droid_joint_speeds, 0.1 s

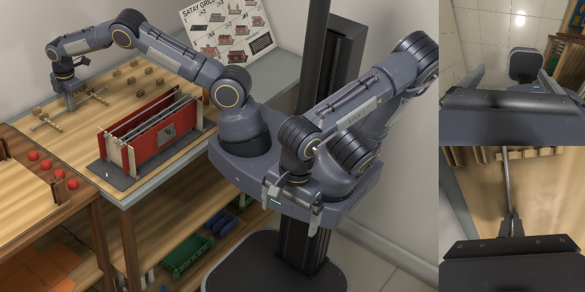R joints 62 48 -20 52 10 63 104, 244 -757 28, 0 0 -100, 1 100 0, 5. L joints -11 6 -1 103 -20 76 17, 386 221 276, 0 0 -100, 0 -100 0, 110. Torso joints 528. Base. Camera 1134 625 1178, -59 -48 -64, -64 77 2

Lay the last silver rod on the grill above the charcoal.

[-0.09, -0.29, -0.06, 0.11, -0.04, 0.18, 0.01, 1.00, 0.00, 0.00, 0.00, 0.00, 0.00, 0.00, 0.00, 0.00, -0.001, 0.000, 0.000, 0.00]
